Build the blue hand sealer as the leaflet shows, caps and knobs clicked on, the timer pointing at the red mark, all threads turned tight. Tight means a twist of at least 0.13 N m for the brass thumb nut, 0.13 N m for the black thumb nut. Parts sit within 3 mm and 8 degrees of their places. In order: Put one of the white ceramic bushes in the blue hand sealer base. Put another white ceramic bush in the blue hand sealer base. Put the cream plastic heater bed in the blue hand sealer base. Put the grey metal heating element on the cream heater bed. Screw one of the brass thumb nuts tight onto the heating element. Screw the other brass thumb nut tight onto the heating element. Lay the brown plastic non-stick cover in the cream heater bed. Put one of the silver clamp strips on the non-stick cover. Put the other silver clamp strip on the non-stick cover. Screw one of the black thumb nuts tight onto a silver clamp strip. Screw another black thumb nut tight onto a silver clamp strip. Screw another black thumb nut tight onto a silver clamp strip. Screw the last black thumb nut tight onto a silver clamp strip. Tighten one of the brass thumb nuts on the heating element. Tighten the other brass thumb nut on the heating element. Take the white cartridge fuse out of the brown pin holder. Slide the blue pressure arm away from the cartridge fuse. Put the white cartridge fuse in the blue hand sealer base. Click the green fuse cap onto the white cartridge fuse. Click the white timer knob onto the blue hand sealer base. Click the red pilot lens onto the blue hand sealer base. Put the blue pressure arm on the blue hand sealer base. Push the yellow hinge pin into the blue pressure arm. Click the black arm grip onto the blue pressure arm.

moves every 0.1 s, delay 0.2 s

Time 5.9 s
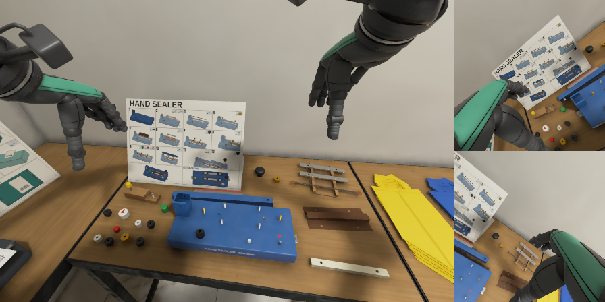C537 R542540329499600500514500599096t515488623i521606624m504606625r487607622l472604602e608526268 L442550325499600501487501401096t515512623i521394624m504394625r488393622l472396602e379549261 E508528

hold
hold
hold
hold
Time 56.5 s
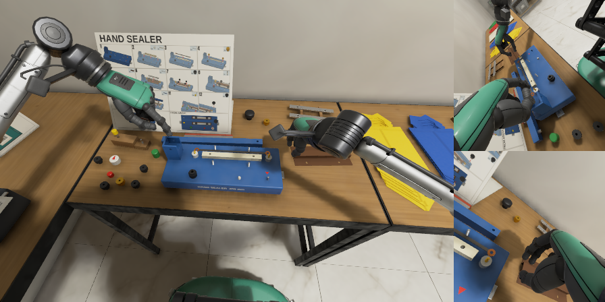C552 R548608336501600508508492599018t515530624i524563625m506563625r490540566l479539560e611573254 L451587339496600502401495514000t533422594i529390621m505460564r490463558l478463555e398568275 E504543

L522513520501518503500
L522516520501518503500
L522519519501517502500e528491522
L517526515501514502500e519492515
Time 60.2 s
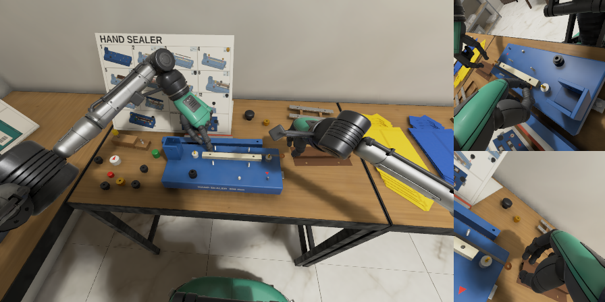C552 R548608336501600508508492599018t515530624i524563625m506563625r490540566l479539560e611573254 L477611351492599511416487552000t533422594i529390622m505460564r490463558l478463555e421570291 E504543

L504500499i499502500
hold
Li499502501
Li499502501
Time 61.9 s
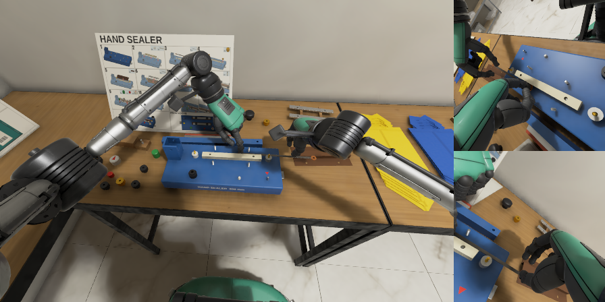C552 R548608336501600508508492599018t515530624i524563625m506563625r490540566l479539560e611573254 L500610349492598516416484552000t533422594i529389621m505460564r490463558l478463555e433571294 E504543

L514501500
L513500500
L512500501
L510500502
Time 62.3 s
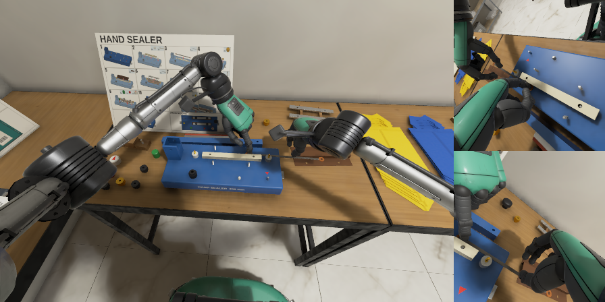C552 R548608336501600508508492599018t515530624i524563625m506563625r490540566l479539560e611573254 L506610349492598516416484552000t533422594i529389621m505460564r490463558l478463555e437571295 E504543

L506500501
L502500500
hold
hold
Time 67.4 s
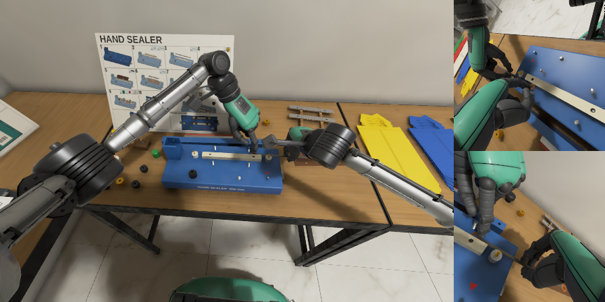C552 R546614334502600507512493599003t515538624i524555626m506556625r490541563l479540557e609576253 L508609349491598517416484551000t533422594i528391622m505460564r490463558l478463555e440570296 E504543

hold
hold
hold
R500499500500501500500 L500492499e497495503
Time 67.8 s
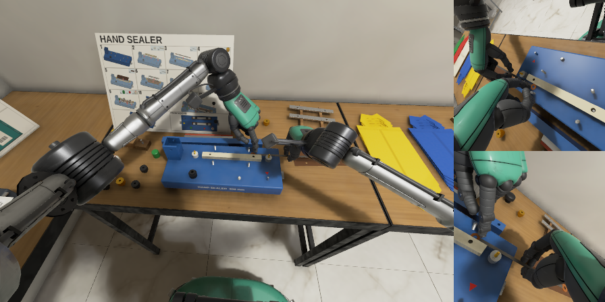C552 R546614335502600507512493599003t515537624i524555626m506556625r490541563l479540557e609576253 L508608349491598517416484551000t533422594i529390621m505460564r490463558l478463555e440570296 E504543

R500499501500502500500 L500483499
R500499501500502500500 L498472499500499500500
R500499501500502500500 L494466498499498500500
R500498501 L479468493499493499500
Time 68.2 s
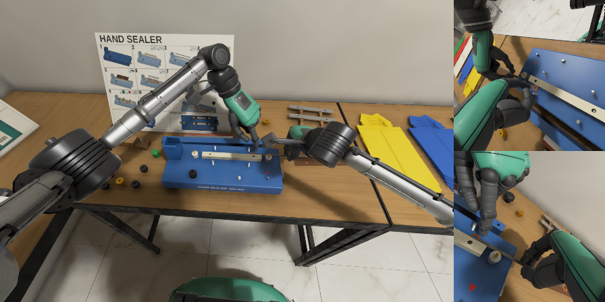C552 R546613335502600507514493599003t515537624i524555626m506556625r490541563l479540557e609576254 L508604349491598517416484551000t533422594i529390621m505460564r490463558l478463555e439567297 E504543

R500497501500501500500 L463476486498489498500
R499496500 L450487482497485497500
R499495499 L446495481496484497500
R500493499 L445500480496483498500
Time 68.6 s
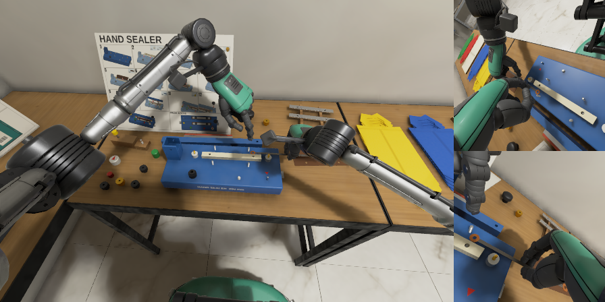C552 R546613335502600507515493599003t515537624i524555626m506556625r490541563l479540557e608576254 L498592345492599515410486542000t533422594i529390621m505460564r490463558l478463555e425568293 E504543

R500492500 L446501480496483498500
R500491500 L446501480496483497500
R500491500 L446501480497483497500
R500491500 L446500479497483497500
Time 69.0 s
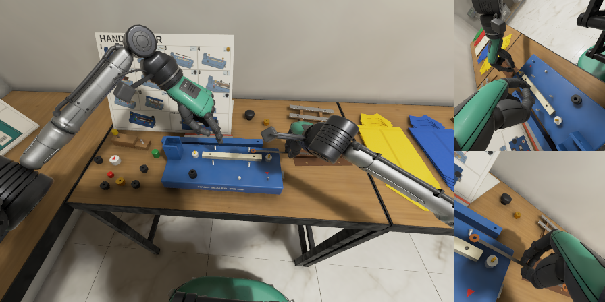C552 R546610335502600507515493599003t515537624i524555626m506556625r490541563l479540557e608576255 L475591337493599508402492519000t533422594i529390621m505460564r490463558l478463555e404572279 E504543

R500493500 L447500479497484497500
R500495499 L448501481497484497500
R500497499 L452501483497485497500e464469453
R500498500 L465500487498489498500
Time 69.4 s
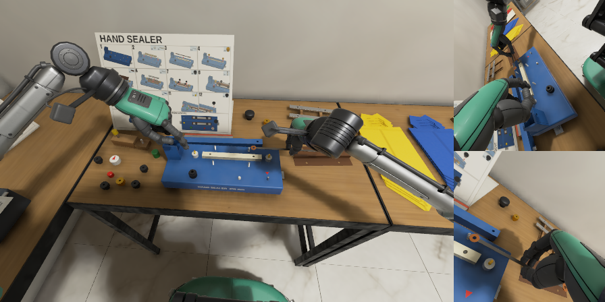C552 R546607335502600507515493599003t515537624i524555626m506556625r490541563l479540557e608575256 L453592328497600504400497495000t533422594i529390621m505460564r490463558l478463555e386566259 E504543

L478500491499493499500
L490501496
L496500499499499500500
hold
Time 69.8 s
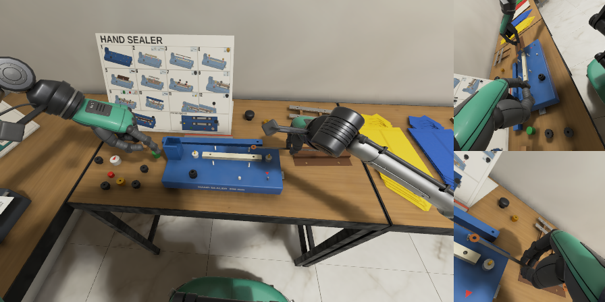C552 R546606335502600507515493599003t515537624i524555626m506556625r490541563l479540557e608575256 L440592323500600502402500481000t533422594i529390621m505460564r490463558l478463555e379557248 E504543

hold
R499494499
R497488499
R490481500
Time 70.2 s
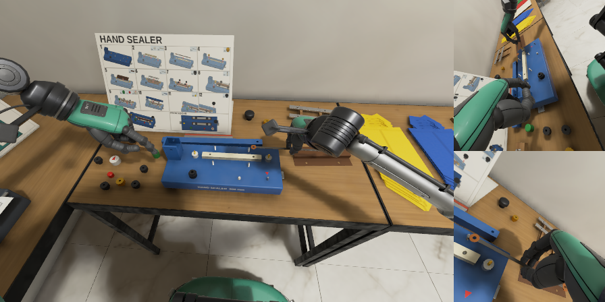C552 R546606335502600507515493599003t515537624i524555626m506556625r490541563l479540557e608575256 L440592323500600501402500481000t533422594i529390621m505460564r490463558l478463555e378557248 E504543

R481477500e489498519
R471479500500499500500
R463485500500499501500
R457492499
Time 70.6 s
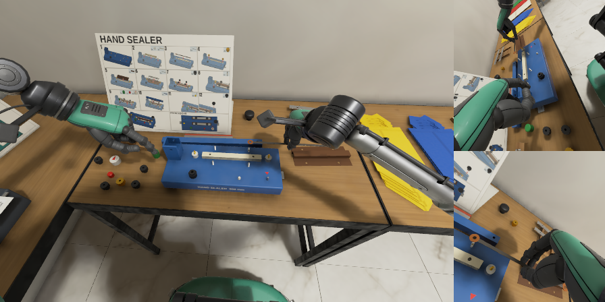C552 R540598335502600507515493599003t515537624i524555626m506556625r490541563l479540557e604575263 L440592323499600501402500481000t533422594i529390621m505460564r490463558l478463555e378557248 E504543

R455496499501499501500
R454500499
R454502499501499501500
R458507499e469504515
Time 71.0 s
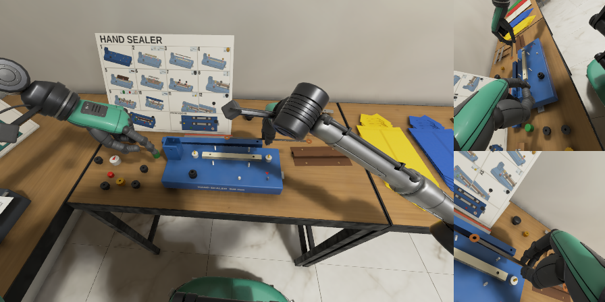C552 R523595335500600507514493599003t515537624i524555626m506556625r490541563l479540557e590578272 L440592323499600501402500481000t533422594i529390621m505460564r490463558l478463555e378557248 E504543

R464512499500499501500e475504510
R476519500e484506502
R487524500500500501500e493508496
R496521500
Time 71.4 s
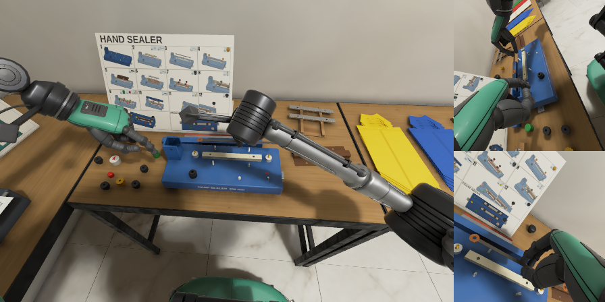C552 R506599335499600508513493599003t515537624i524555626m506556625r490541563l479540557e579580277 L440592323499600501402500481000t533422594i529390621m505460564r490463558l478463555e379557248 E504543

R500514499
R501506500
hold
hold
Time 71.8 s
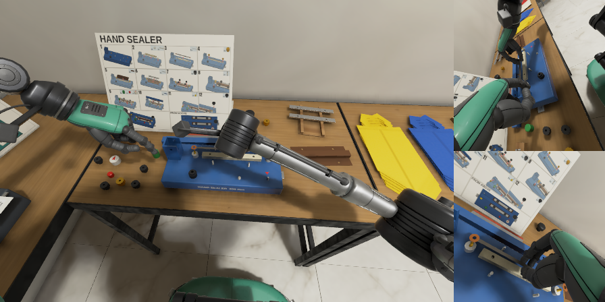C552 R504607335499600508513492599003t515537624i524555626m506556625r490541563l479540557e578582275 L440592323499600501402500481000t533422594i529390621m505460564r490463558l478463555e378557248 E504543

hold
R500501498
R500502498
R500502498
hold
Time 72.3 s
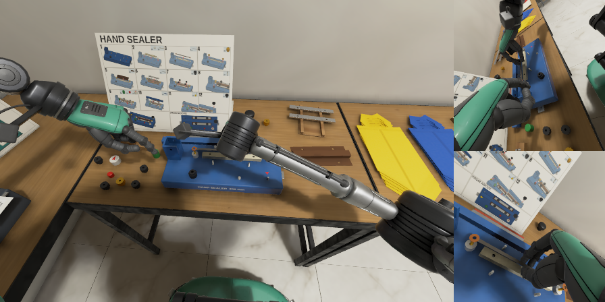C552 R504607334499600508513492599003t515537624i524555626m506556625r490541563l479540557e579583275 L440592323499600501402500481000t533422594i529390621m505460564r490463558l478463555e378557248 E504543

R500500499
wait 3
R500500500
R500501500
R500502500
R500503499
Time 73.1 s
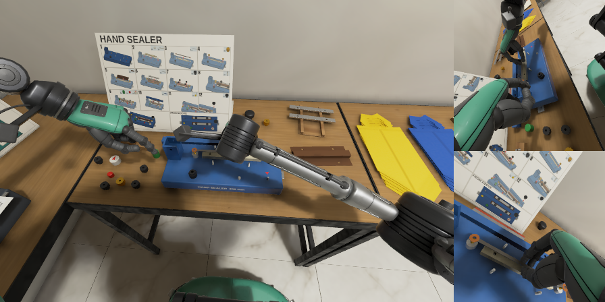C552 R504608334499600508513492599003t515537624i524555626m506556625r490541563l479540557e579583274 L440592323499600501402500481000t533422594i529390621m505460564r490463558l478463555e378557248 E504543

R500503499
R500502500
R500501500
hold
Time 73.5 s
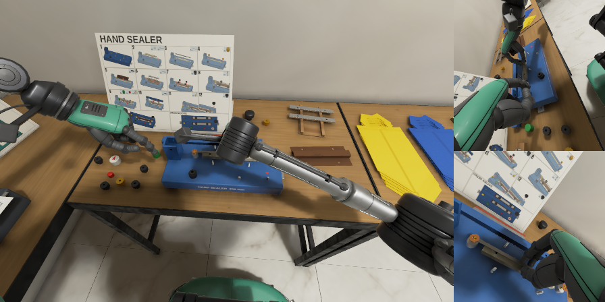C552 R504609334499600508513492599003t515537624i524555626m506556625r490541563l479540557e579583274 L440592323499600501402500481000t533422594i529390621m505460564r490463558l478463555e378557248 E504543

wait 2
Lt500502502
Lt499515516i499501501m500501512r500499501
Lt493547531i497502502m500490540l500500501
Lt488574527i496504502m500459556r500499504l501500501
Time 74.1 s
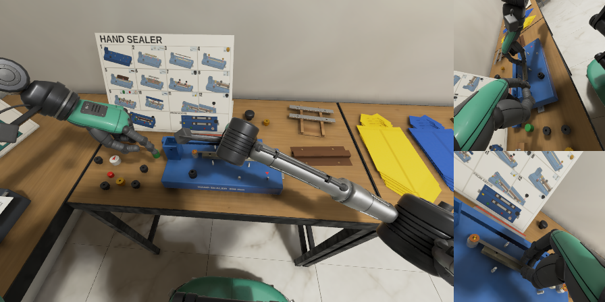C552 R504609334499600508513492599003t515537624i524555626m506556625r490541563l479540557e579583274 L440592323499600501402500481000t533426599i528390622m505461567r490463558l478463555e378557248 E504543

Lt485571512i496504502m501436545r500498506l501499504
Lt488546499i498502501m501451520
Lt493522496m501470502r500499503
hold
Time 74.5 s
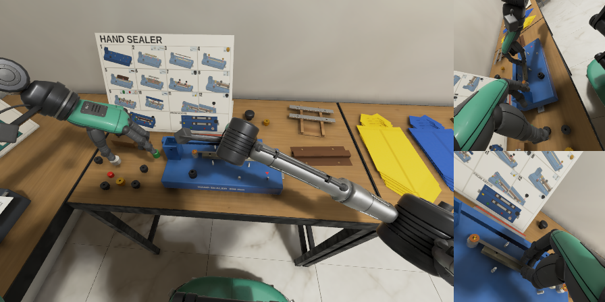C552 R504609334499600508513492599003t515537624i524555626m506556625r490541563l479540557e579583274 L440592323499600501402500481090t518504625i524394624m506405626r490461564l479462558e378557248 E504543

Lt499503499r500500501l500499501
Lm500498500
R500500500 L500500500t500490501i500505501m500507500
L499502499500498501500t500488501i500511501m500512500
Rt500502500i500499500m500499500 L497503499499495501500t500488501i500513501m500512500
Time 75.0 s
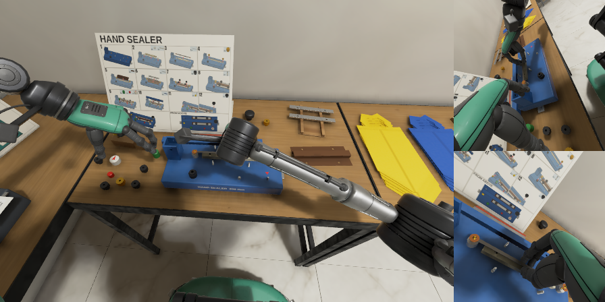C552 R504609334499600508513492599003t515537624i524555626m506556625r490541563l479540557e579583274 L440592323499600501402500481096t515512623i524394624m506394625r490460566l478461559e378557248 E504543

R500500500t501500500i500499500m500499500 L495505499499493502500t500489500i500512500m500512500
Rt500499500i500501500m500501500 L493506498499491502500t500487500i500511500m500512500
Rt500498500i500502500m500502500 L493507498499490503500t500488500i500511500m500512500
Rt500498500i500503500m500503500 L492508498499489503500t500488500i500511500m500512500
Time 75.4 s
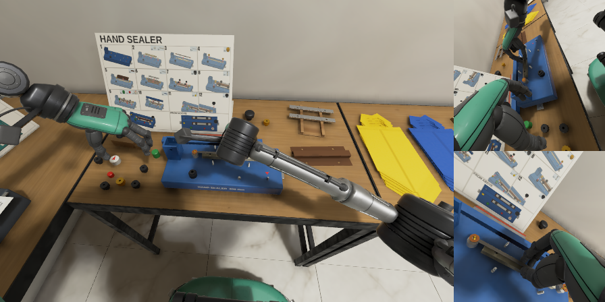C552 R504609334499600508513492599004t515536625i524555626m506556625r490541563l479540557e579583274 L438594323497600500404498473070t515496624i524411626m506410625r490460566l478461560e377554245 E504543

Rt500497500i500503500m500504500 L491509498499488503500t500489500i500511500m500512500
R500496500t500496500i500506500m500505500r500500501l500500501 L491510498499487503500t500491500i500507500m500505500
R500490500t500491500i500511500m500509501r500500502l500500502 L490510498498487503500t500498500i500505500m500505500
R504483506500498500500t500490500i500512499m500510500 L490510498498487503500t500498500i500504500
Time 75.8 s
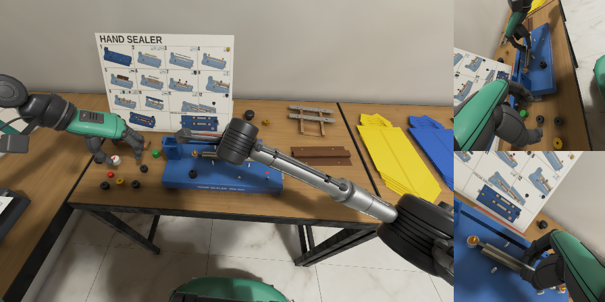C552 R504609334499600508513493599010t515533625i524558626m506560625r490541563l479540557e579583274 L434597322494600498409493458041t515481624i524425626m506426625r490460566l478461560e376551241 E504543

R512480517499496499500r500500502 L491510498498487504500i500502500r500499499l500500499
R522484530499494499500m500504500l500499501 L491509498498487504500t500499500i500501500r500500501l501500500
R528493539498493500500e518485505 L491509498498487503500t500499500
R532500543498491500500e518485504 L491510498498487503500
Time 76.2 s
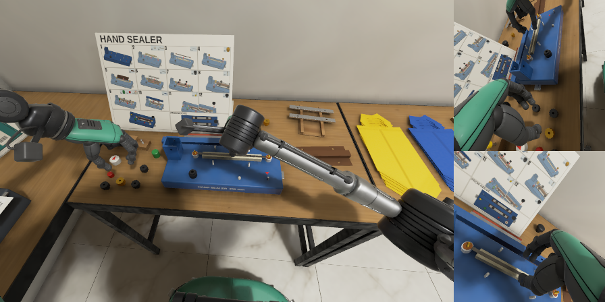C552 R507603338499600507509493599031t515524625i524570625m506570625r490540565l479540559e581580276 L430601321490599493420488442034t515478624i524429626m506429625r490460565l478461559e376554238 E504543

R532503544498491499500e515486503 L491510498498487503500
R532503544498491499500 L491511499498488503500
R532503544499491499500 L492514498498489502500
R532504545499491499500 L493516499498491502500
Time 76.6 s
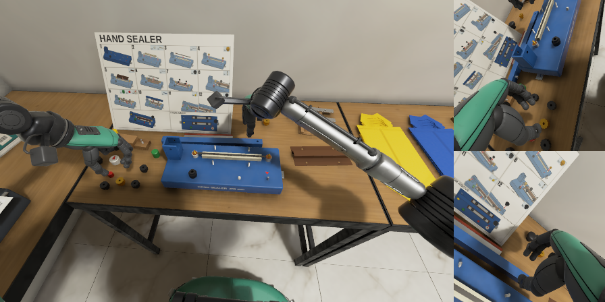C552 R522603358500600502496497600033t515523624i524571625m506571625r490540566l479539559e587574278 L426606320488598488434482427034t515478624i524429626m506429625r490460566l479461559e376556235 E504543

R532506544498491499500 L495516499498493502500
R527514537499492500500 L496514499
R517528524500495500500 L498513499500498501500
R508533511 L500509499
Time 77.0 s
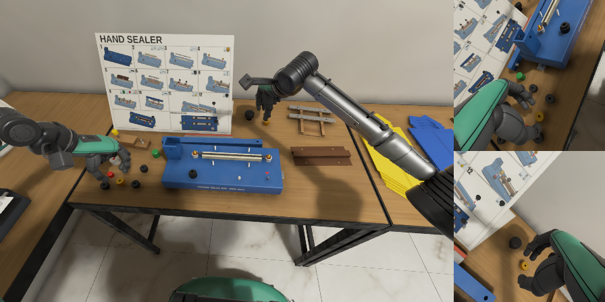C552 R533605374500600500484501599033t515523624i524571625m506571625r490540566l479539559e586569282 L423612319487598484442479421034t515478624i524429626m506429625r490460566l479461559e377557234 E504543

R502527503
R500516500
hold
hold
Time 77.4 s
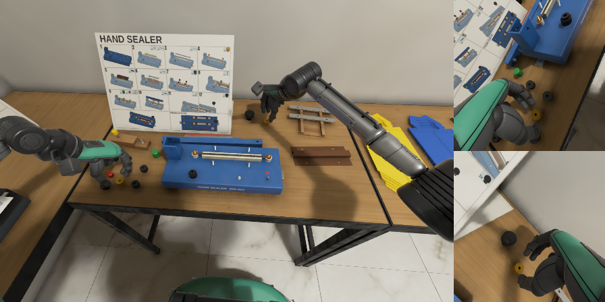C552 R536617379500600500481500598033t515523624i524571625m506571625r490540566l479539559e584571281 L423615319486598484443479421034t515478624i524429626m506429625r490460566l479461559e377558234 E504543

L500500500
hold
L500501500
L499504501
L499507501500501499500
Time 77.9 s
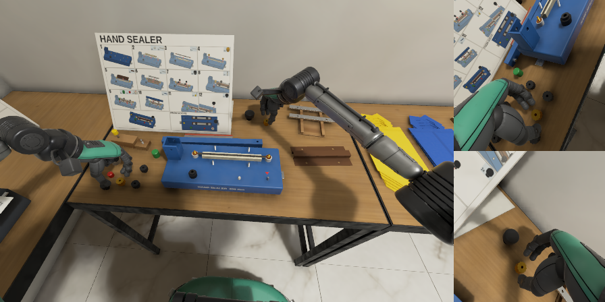C552 R536617378500600500481500598033t515523624i524571625m506571625r490540566l479539559e584572281 L423615319487598484443479421034t515478624i524429626m506429625r490460566l479461559e377558234 E504543

R500500500 L499510500
L500510500t500495500i500506500m500505500
L500508500e499497502
L500505500t500495500i500506500m500505500e499497502
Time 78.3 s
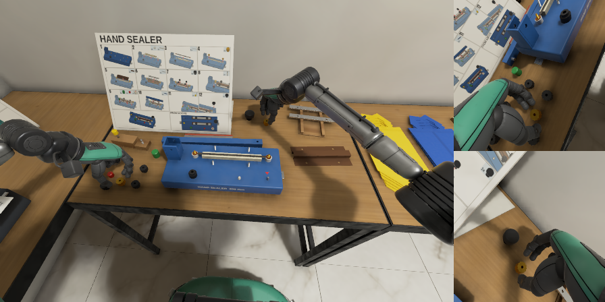C552 R537617379500600500481500598033t515523624i524571625m506571625r490540566l479539559e584572281 L423619319487598484442479421033t515477624i524429626m506429625r490460566l479461559e377558234 E504543

Lt500495500i500506500m500505500
Lt500496500i500506500m500505500
Lt500496500i500506500m500505500
Lt500501500i500501500m500505500
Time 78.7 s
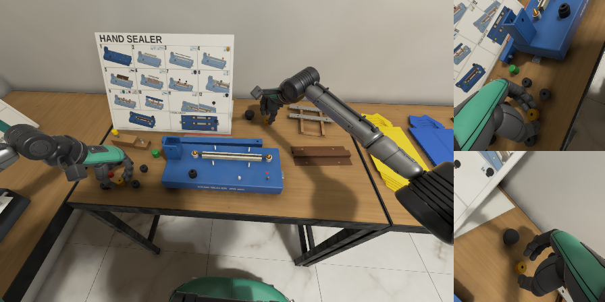C552 R536617378500600500481500598033t515523624i524571625m506571625r490540566l479539559e584571281 L423620319487598484442480421019t515471625i524437626m506436625r490460566l479461559e377557234 E504543

Lt500495499i499504499m500502499
Lt501486496i499507497m500504497r500499498l500500498
L500498500t502481494i499509497m500505497r500500497
L500495500t502483495m500506497l500500497
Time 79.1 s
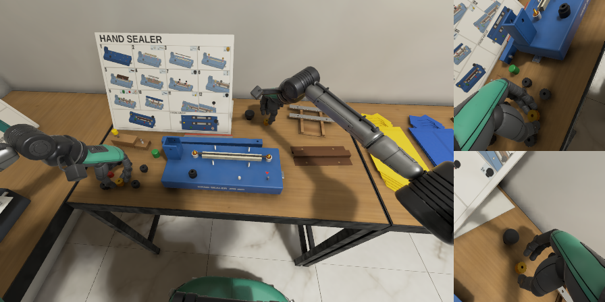C552 R536617378500600500481500598033t515523624i524571625m506571625r490540566l479539559e584572281 L423620319487598484442480421017t515471625i524440626m506439625r490460566l479461559e377557234 E504543

L500491499i498509497m500507497r500500497
L500489499r500500497l501500497
L500489499r500500497
L500492500
